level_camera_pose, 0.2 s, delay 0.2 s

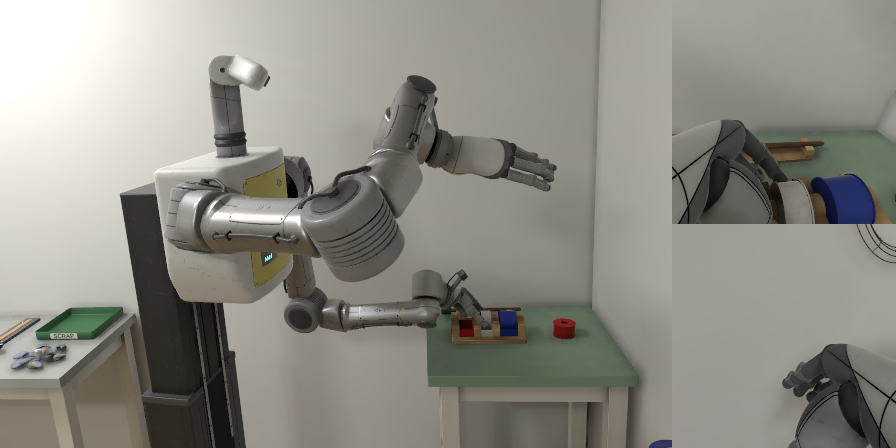R 310 188 1062, 65 47 60, 68 -1 -73, 104, tips 9 -10 133, 25 112 135, 7 113 135, -11 113 131. L 359 680 1539, 69 72 -9, -13 0 -99, 34, tips 13 -15 134, 17 -83 136, 7 -48 68, -11 -47 60. Base. Camera 732, -2 24 97, 100 8 0
R578547515565547560568499427104t500500500i500500500m500500500r500500500 L590670635569572491487500401034t500500500i500500500m500500500r500500500 B500500500

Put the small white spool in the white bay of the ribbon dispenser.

R578547515565546560568499427104 L590670635569572491487500401039t500503500i500497500
